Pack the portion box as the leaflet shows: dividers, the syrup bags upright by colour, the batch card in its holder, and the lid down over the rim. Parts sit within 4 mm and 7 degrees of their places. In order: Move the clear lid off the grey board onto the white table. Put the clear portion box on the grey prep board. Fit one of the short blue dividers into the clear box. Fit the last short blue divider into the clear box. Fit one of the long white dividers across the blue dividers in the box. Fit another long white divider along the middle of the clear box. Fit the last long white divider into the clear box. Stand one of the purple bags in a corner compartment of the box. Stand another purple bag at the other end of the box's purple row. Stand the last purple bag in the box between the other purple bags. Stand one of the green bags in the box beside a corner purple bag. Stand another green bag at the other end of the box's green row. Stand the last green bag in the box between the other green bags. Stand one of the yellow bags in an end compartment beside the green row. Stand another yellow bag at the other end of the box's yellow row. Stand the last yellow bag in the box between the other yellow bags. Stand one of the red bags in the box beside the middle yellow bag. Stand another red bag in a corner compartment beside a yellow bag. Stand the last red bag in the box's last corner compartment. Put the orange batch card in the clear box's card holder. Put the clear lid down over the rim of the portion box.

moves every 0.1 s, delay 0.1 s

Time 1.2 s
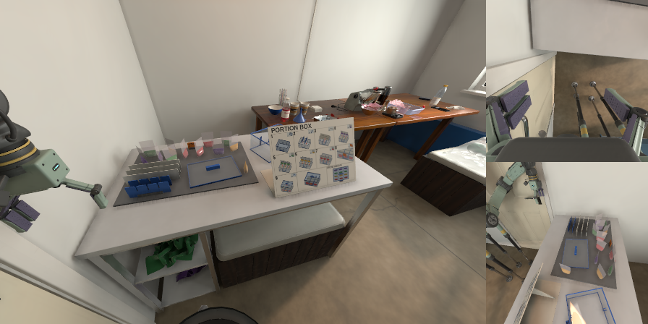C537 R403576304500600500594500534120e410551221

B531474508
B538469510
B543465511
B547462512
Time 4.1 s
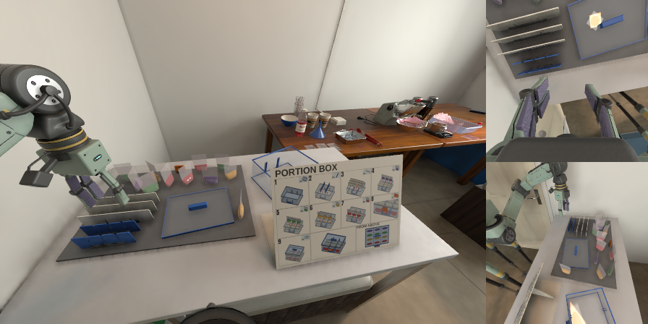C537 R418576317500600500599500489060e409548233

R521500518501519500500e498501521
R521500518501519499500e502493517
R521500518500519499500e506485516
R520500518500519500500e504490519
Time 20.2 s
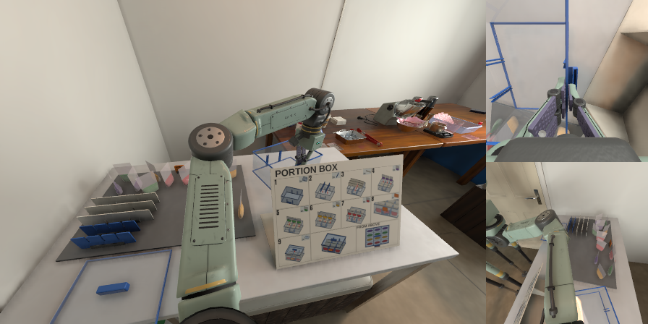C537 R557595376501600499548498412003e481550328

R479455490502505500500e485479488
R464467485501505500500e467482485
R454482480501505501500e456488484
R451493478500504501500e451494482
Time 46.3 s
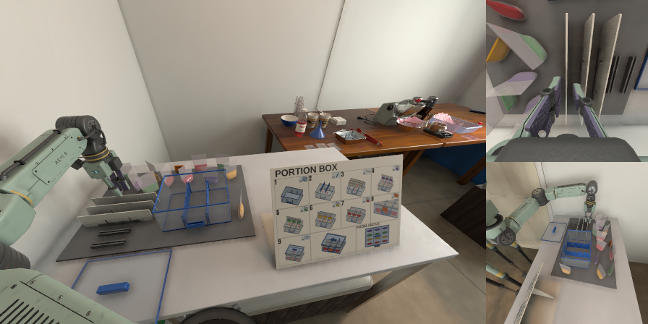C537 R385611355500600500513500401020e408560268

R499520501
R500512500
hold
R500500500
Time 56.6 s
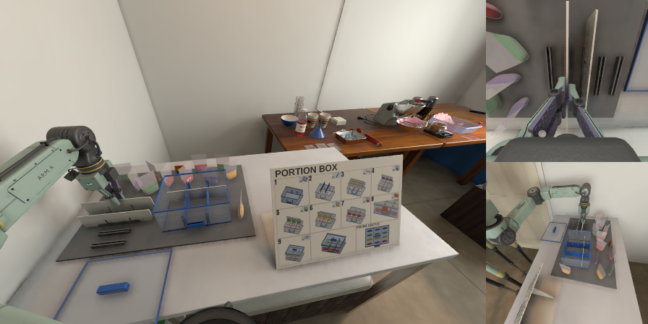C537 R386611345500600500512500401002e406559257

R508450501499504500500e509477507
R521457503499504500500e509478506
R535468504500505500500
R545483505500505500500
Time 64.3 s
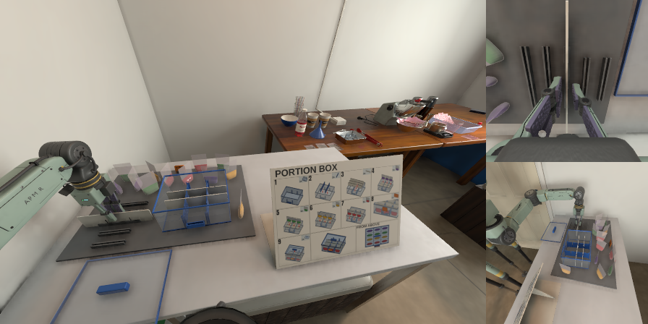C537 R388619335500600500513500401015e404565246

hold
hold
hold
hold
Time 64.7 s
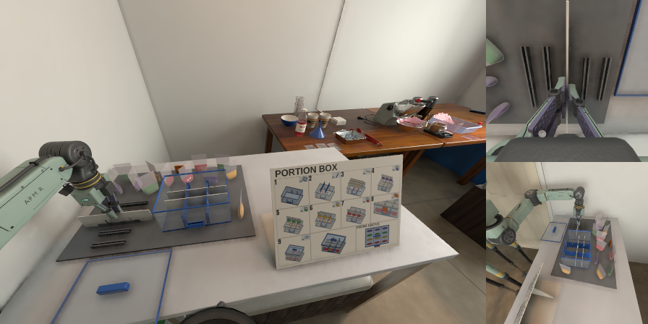C537 R388619335500600500513500401002e404565247

hold
hold
R500491500
R500480500
R500465500500501500500e504481503
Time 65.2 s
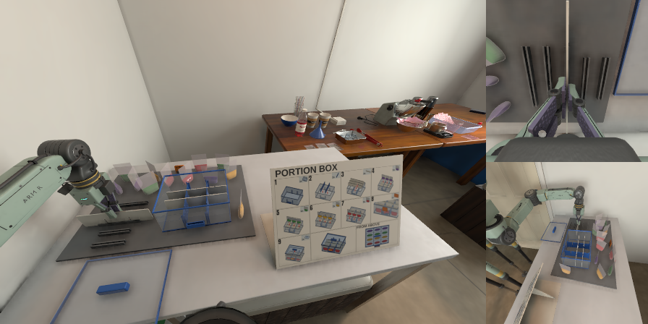C537 R388616335500600500513500401002e404565246

R501455500500503500500e506475504
R503448500500504500500e507474506
R508449501500504500500e507476507
R521459502500504500500e507479505
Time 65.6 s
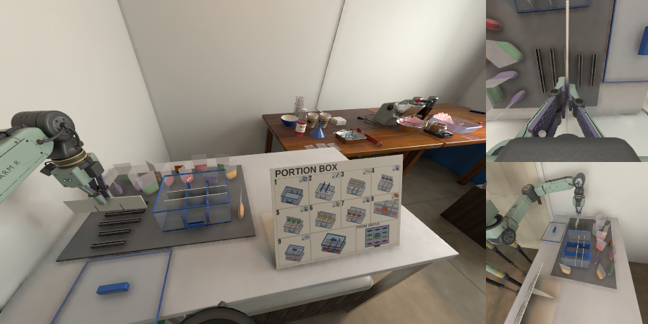C537 R388597335500600500509500400002e406556248

R535470504500504500500e506483504
R546482505499505500500e505488503
R551493506499504500500e503492503
R552500506500504499500e502495504
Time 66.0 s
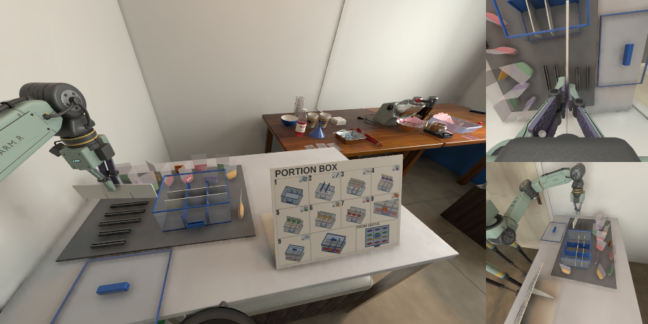C537 R404586337499600500502500400002e409548249

R553500506500504499500e502496506
R552500505500503499500e503495510
R553500506500503499500e504494512
R553501506500504499500e505493515
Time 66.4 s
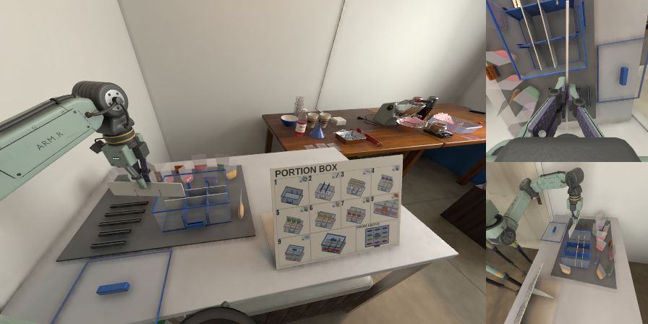C537 R426586339499600500497500400002e410546252

R553501506500504499500e506493518
R553500506500504499500e507492520
R548501505500503500500e507493520
R536505504500502500500e505496516
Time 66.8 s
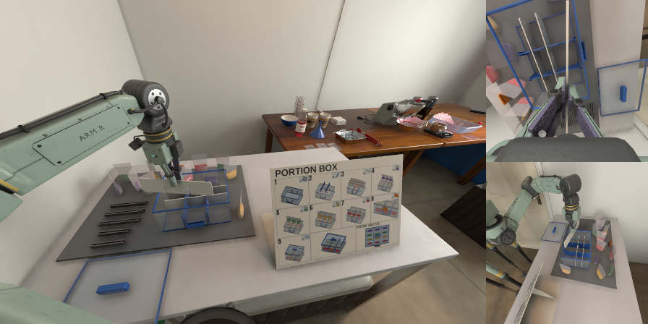C537 R449586341500600500491500400002e412542259

R521508502500502499500
R508507501
hold
R500500500
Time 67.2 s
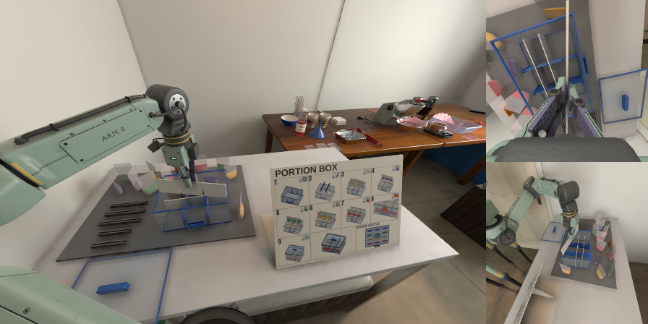C537 R457588342500600500489500401002e414542264

hold
R500501500
R499508500500499500500
R499516500500498500500
R499517500500492500500e495511501
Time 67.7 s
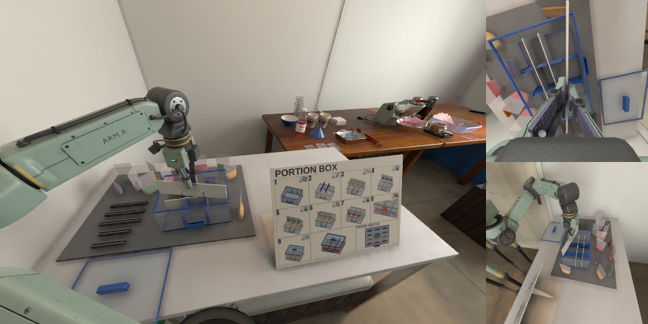C537 R457591342500600500490500401002e413543264

R500515500500485500500e495513503
R500515500500482500500e496511502
R500518500500483500500e498506500
R500526500500489500500e497507499
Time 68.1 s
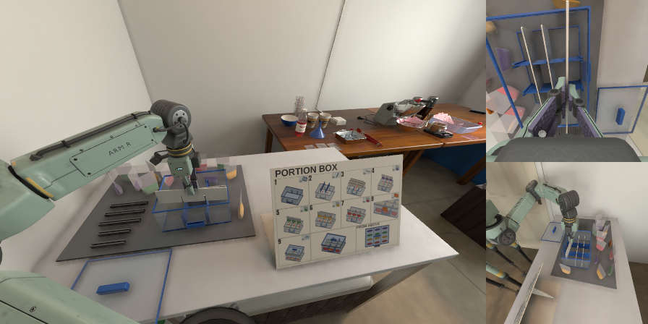C537 R457598342500600500511500401002e411547265

R500532500e495512500
R500529500
R500521500
R500517500
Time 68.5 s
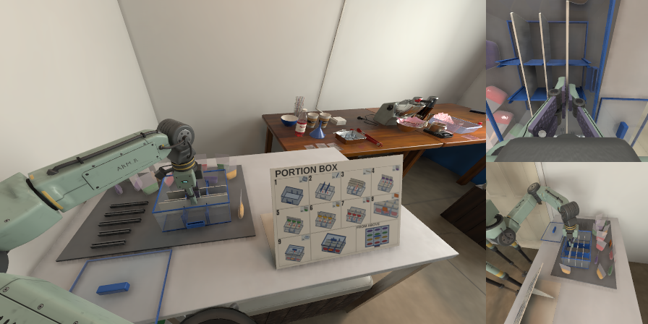C537 R457610342500600500517499401002e410552265

R500518500
R500516500
R500513499e499503500
R500506500
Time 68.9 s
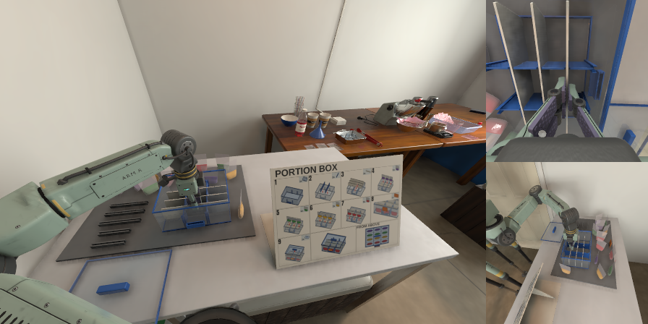C537 R457617342500600500517500401002e409556266

hold
R500500500
hold
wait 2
R500500500500500500510
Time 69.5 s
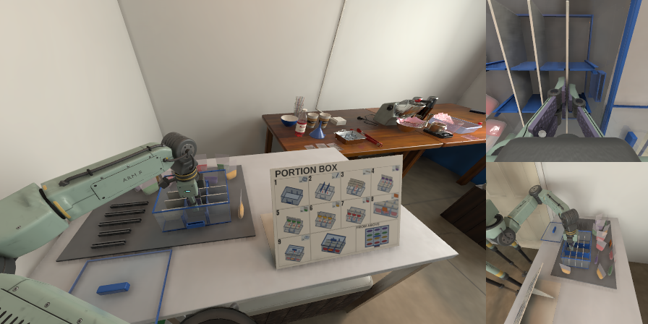C537 R457618342500600500517500401002e409556266

hold
hold
hold
hold
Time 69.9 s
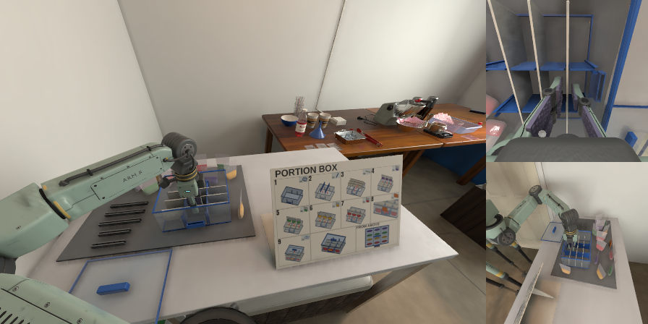C537 R457618342500600500517500401016e409556265

hold
R500495500
R500486500
R500473500
R500460501500501500500e506482498
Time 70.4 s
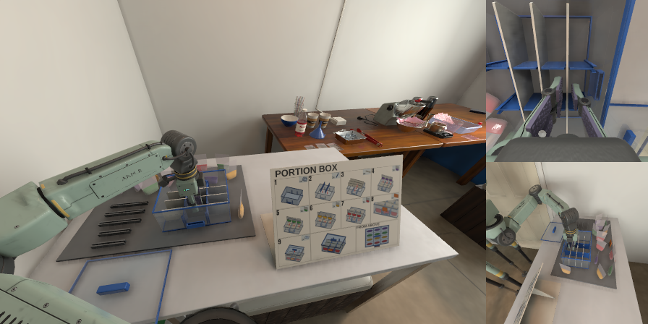C537 R457615342500600500517500401016e409555265

R501459510500503500504e509480507
R503467526500505500500e512486523
R505481541500505500500e515494538
R506492550500504500500e518499545
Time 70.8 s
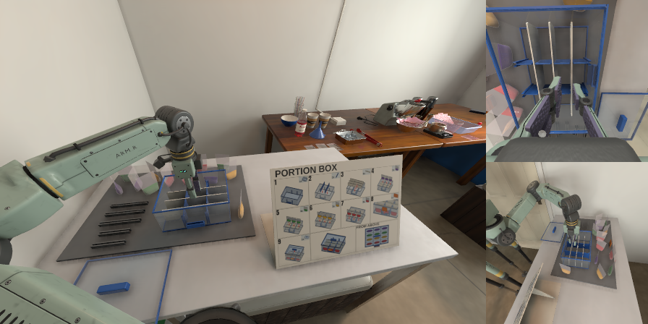C537 R457600347500600500513500401020e412548269

R506499552500504501500e520502546
R506501553501504501500e522505545
R506501554501504500500e525506545
R505501553501504500500e527506542
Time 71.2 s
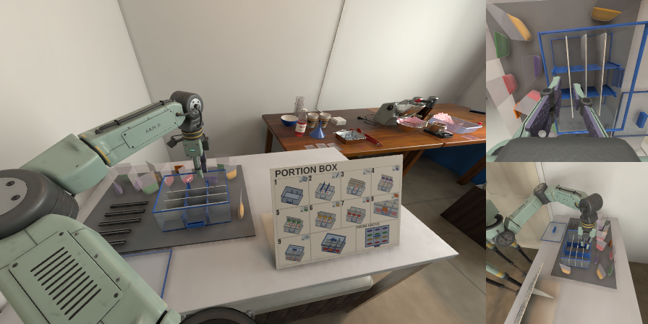C537 R460597369500600499507499400020e421549288

R504503544501503501500
R503508529501502501500
R501510515
hold
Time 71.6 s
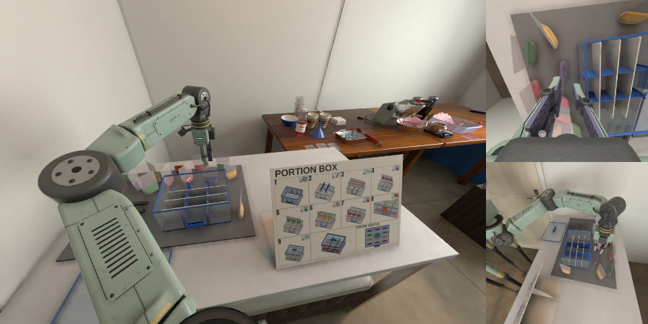C537 R462598386500600499502499400020e431552303

hold
R500500500
hold
R500506501
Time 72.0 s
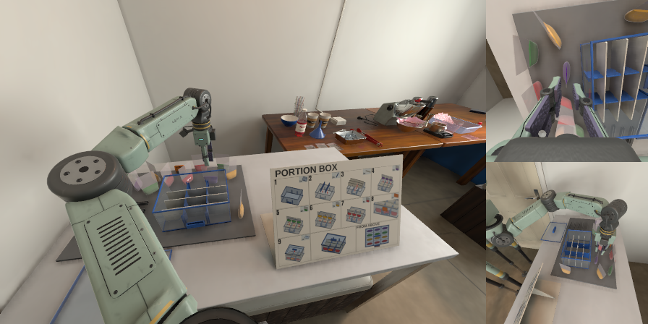C537 R462600388500600500502500400020e431553304

R501516501500501500500
R501523501
R501525500501501500500e495509499
R501519500501501500500e496505498
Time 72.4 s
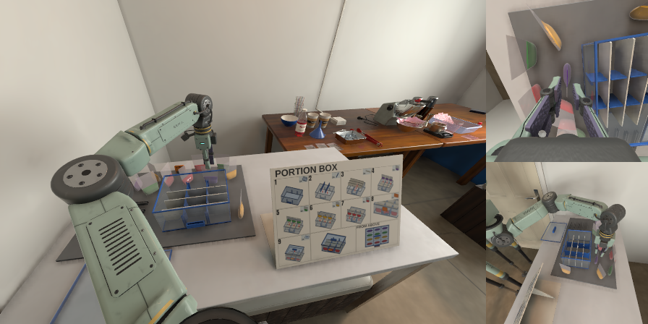C537 R462606388500600500501500400020e430556304

hold
R500502500
R500500500
R500500500500500500486
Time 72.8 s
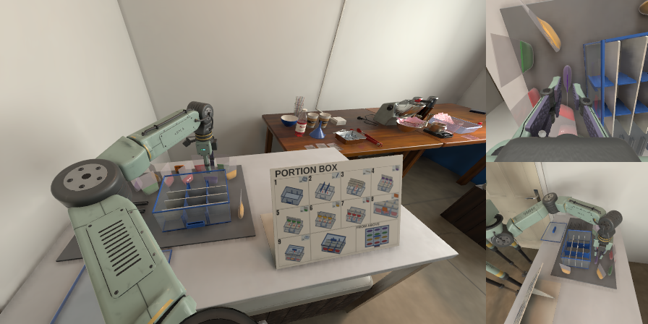C537 R462611388500600501500501400020e429557304

hold
hold
hold
hold
